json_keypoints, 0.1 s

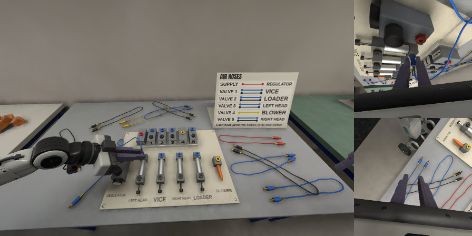R 271 -462 196, -17 30 -94, 87 50 0, 27. L 404 149 69, 37 -60 -71, 85 52 0, 16. Base. Head -1 44. Camera 152 -2 515, 72 -1 -69, -1 -100 0
{"right": {"points": [291.6, -497.4, 308.5, 250.9, -473.6, 195.7, 291.3, -450.2, 195.8]}, "left": {"points": [359.9, 220.8, 153.6, 419.1, 157.8, 68.5, 388.5, 139.2, 68.5]}, "base": [0.0, 0.0, 0.000], "head": [-0.015, 0.763]}

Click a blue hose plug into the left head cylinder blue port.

{"right": {"points": [291.5, -497.1, 308.6, 250.8, -473.4, 195.8, 291.2, -450.0, 195.8]}, "left": {"points": [359.6, 221.0, 153.2, 423.6, 161.2, 67.9, 383.1, 136.5, 68.0]}, "base": [-0.1, 0.0, 0.000]}
